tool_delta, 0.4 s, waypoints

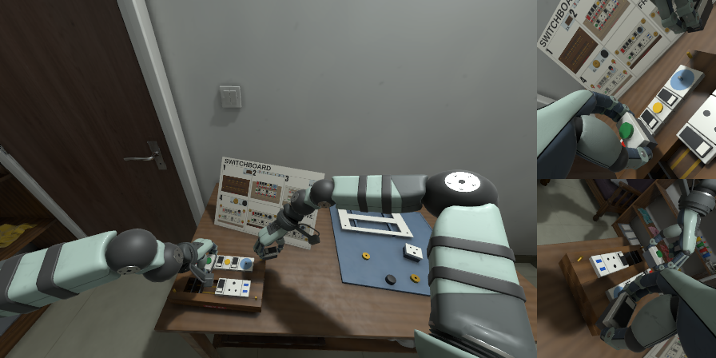R 7 511 317, 0 100 0, -96 0 -27, 38, tips 13 13 104, 20 64 106, 5 63 105, -8 36 47. L -174 511 282, 1 100 0, -16 0 -99, 38, tips 13 -14 104, 19 -65 105, 5 -64 105, -9 -35 47. Base. Camera 1413, 0 59 81, 100 0 0

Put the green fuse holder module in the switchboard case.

R500499500499500501486t501515498i500494499m500493498r500499500 L501500499500500500486t500485497i499507499m500507498r500500500 B503539553
